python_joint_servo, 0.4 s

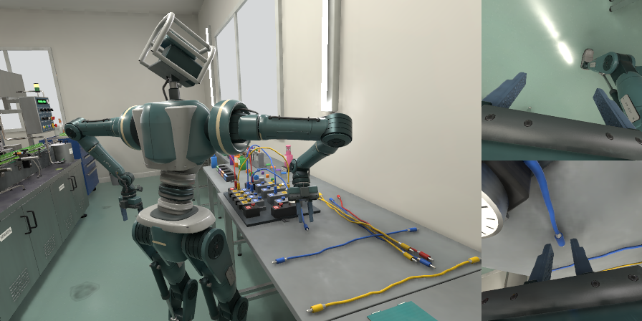R joints 84 81 -123 119 77 -88 15, 204 -418 884, -48 -25 -84, 47 -88 0, 29. L joints 72 104 -145 127 -150 36 -127, 88 404 791, 0 -2 -100, 0 -100 2, 110. Torso joints 471. Base. Camera -700 -646 1332, 86 47 -22, 47 -88 -6
right.servo_j([1.467, 1.406, -2.148, 2.083, 1.346, -1.542, 0.261])
right.gripper.move(0.029)
left.servo_j([1.252, 1.816, -2.537, 2.218, -2.612, 0.620, -2.220])
left.gripper.move(0.110)
torso.move(0.471)
base.move(0.000, 0.000, 0.000)

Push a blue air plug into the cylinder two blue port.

right.servo_j([1.416, 1.400, -2.169, 2.062, 1.301, -1.475, 0.267])
left.servo_j([1.252, 1.816, -2.536, 2.219, -2.611, 0.621, -2.220])
